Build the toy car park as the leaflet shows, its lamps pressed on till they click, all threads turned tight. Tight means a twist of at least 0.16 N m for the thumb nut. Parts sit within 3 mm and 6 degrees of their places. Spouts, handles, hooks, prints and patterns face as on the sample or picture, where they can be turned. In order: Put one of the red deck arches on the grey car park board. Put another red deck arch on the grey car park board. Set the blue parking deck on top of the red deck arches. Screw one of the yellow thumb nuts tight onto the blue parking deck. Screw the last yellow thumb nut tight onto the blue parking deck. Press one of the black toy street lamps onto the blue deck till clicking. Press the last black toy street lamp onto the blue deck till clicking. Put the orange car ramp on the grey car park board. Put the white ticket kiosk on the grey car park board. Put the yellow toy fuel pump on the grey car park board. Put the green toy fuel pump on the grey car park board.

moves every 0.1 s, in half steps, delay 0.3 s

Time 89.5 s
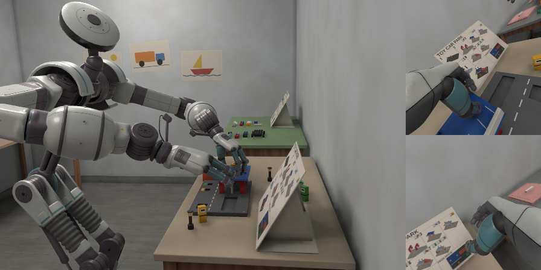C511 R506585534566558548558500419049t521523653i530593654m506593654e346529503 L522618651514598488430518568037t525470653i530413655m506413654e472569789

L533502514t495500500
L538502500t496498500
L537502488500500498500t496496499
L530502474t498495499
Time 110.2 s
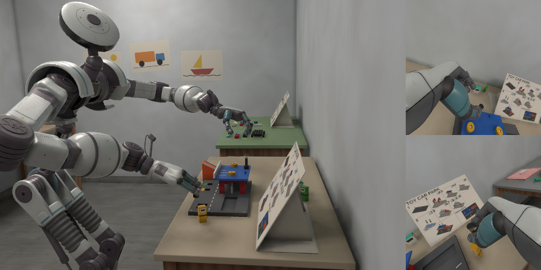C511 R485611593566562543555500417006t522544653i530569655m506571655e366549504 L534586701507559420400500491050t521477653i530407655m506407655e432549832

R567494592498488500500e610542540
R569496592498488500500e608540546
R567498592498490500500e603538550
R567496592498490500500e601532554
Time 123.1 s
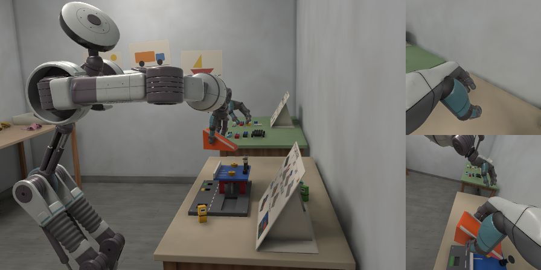C511 R506592697475596513547500588046t521524653i530590655m506591655e464520563 L546585770538575446418501443050t521477653i530407655m506407655e406528844

R512496431498538500500
R512494429498538500500
R510496428500540500500e457480453
R510496428500540500500e458484458
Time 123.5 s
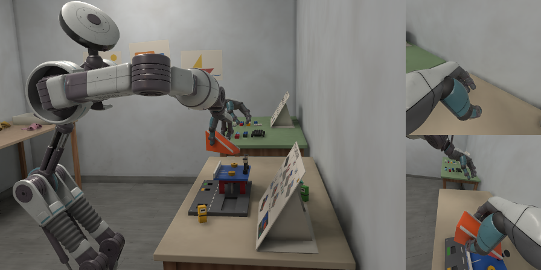C511 R509591683480596520570500572046t521524653i530590655m506591655e456511552 L546585770538575446418501443050t521477653i530407655m506407655e406528844

R510496430500540502500
R510496430498540502500
R512496431498540500500
R510496430498538500500
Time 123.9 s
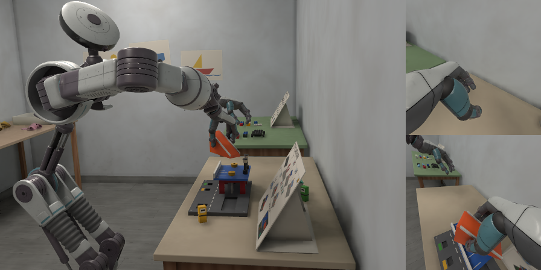C511 R512590667487596525588500547046t521524653i530590655m506591655e445508540 L546586770538575446418501443050t521477653i530407655m506407655e406528844

R510500430500538500500e464508466
R510514434500538500500e471512474
R510530436498536500500e477522477
R509552442498532500500e487534485
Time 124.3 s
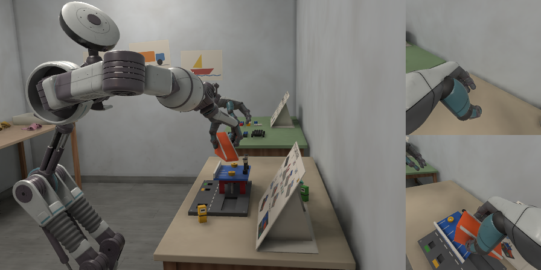C511 R514590654493596527597501524046t521524653i530590655m506591655e439510534 L546585770538575446418501443050t521477653i530407655m506407655e406528844

R507574450498528502500e495546490
R506584464498522500500e502550496
R504590474498514500500e506554500
R503586484500508500500e508552504
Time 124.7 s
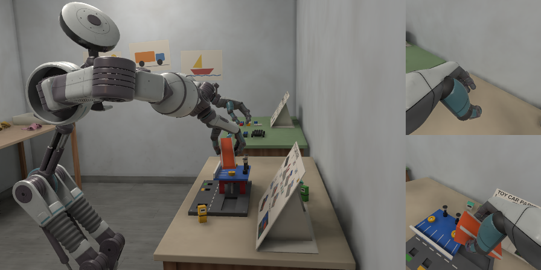C511 R516595641500596528600501498046t521524653i530590655m506591655e434514528 L545586770538575446418500443050t521477653i530407655m506407655e406528844

R503582490500506500500e508550504
R500580494e508552506
R500576498e508548506
R500564498e508538508
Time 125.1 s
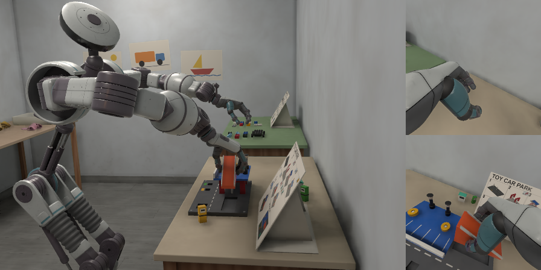C511 R518613635503596528599501487046t521524653i530590655m506591655e434524528 L546585770538575446418501443050t521477653i530407655m506407655e406528844

R498548500e506530506
R500524500e502514502
R498510500
hold
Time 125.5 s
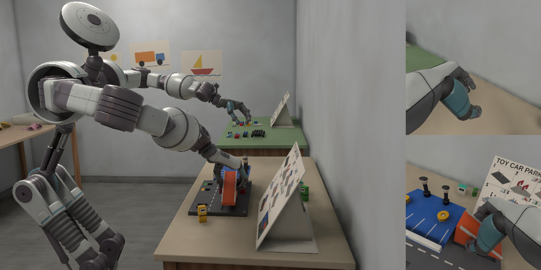C511 R518628635503596528599501485046t521524653i530590655m506591655e436534529 L546586770538575446418501443050t521477653i530407655m506407655e406528844

R500498500500502500500
hold
hold
R500500506500502500500
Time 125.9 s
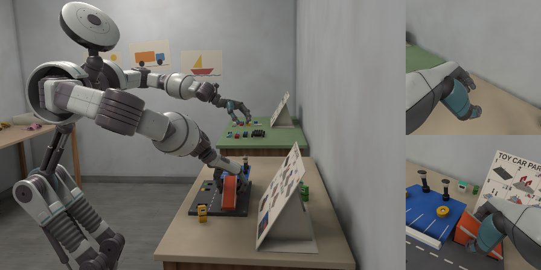C511 R518631635503596528599501485046t521524653i530590655m506591655e436536530 L546585770538575446418501443050t521477653i530407655m506407655e406528844

R497500510500502498500
R498502508498502498500
R500504502
R500508500
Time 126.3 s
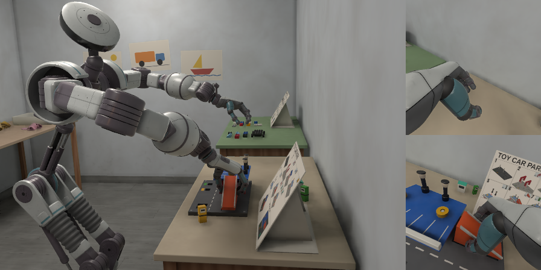C511 R518631635504596528599501484046t521524653i530590655m506591655e436536530 L546585770538575446418501443050t521477653i530407655m506407655e406528844

R500514500
R500518500
R500516500
hold
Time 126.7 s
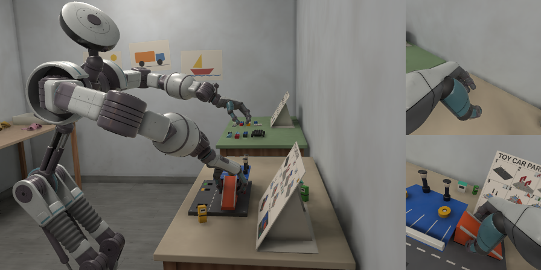C511 R518632636505596527599500483046t521524653i530590655m506591655e437537531 L546585770538575446418501443050t521477653i530407655m506407655e406528844

R500502500
hold
hold
R500500500t502518497i499488498m501493498 L507506484500502500500t500501500i500498500m500499500
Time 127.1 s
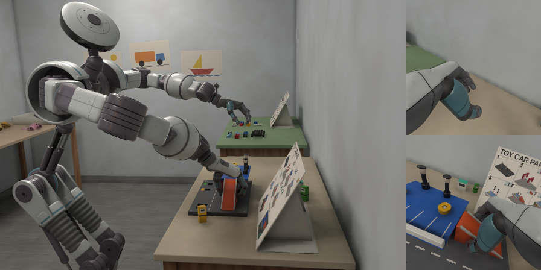C511 R518635636505596527599500483046t521524653i530590655m506591655e437539531 L546585770538575446418501443050t521477653i530407655m506407655e406528844

Rt501506499i500496499m500498499 L516514465502506502500t500504500i500496500m500496500
Rt500499500i500501500m500501500 L528524439502512502500i500496500
R502500500 L537530420502514502500e567552478
Ri500501500m500501500 L541536406504516502500
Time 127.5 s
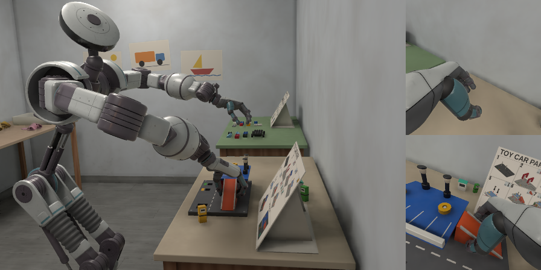C511 R517635636505596527599500483047t521524653i530590655m506591655e437539531 L546586768538575445417501444051t521478653i530406655m506406655e406528843

Rt500499500m500501500 L546536402504518502500
Rt500498500i500503500m500503500 L544540402504518502500
Rt500494500i500507500m500506500 L544538400504518500500
R500498500t500491500i500510500m500509500 L544538400504518500500
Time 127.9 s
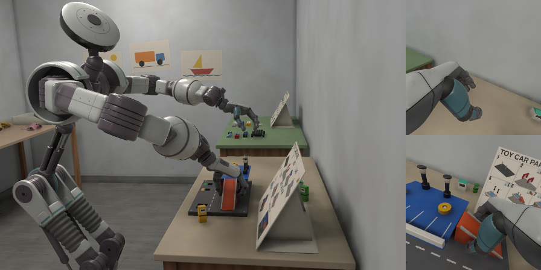C511 R518635636505596527599500483050t521522653i530592655m506593655e437539531 L554592752530577444412500453058t521481653i530403655m506403655e419539839

R500496498t500492500i500509500m500509500 L544538400504516500500e579548444
R500482496e496482496 L544538400504516500500e578542440
R498464492e492472492 L544536400506518500500e576540436
R499442490502500500500e487460485 L544536400504518500500e574540432
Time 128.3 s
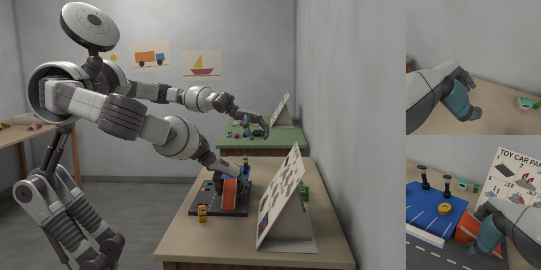C511 R518635636505596527599500483065t521515653i530601655m506600655e437539531 L562600731522579442406500465058t521481653i530403655m506403655e435551830

R495432484t500504500i500498500m500498500e477458479 L544538400504516500500e572536428
R498420472508496498500t500508500i500495500m500494500e458456468 L544536400504516500500
R499418456514492499500t500507500i500491500m500491500e437454454 L544538400506518500500
R500420438522486499500i500495500m500494500e415456443 L542538400506518500500
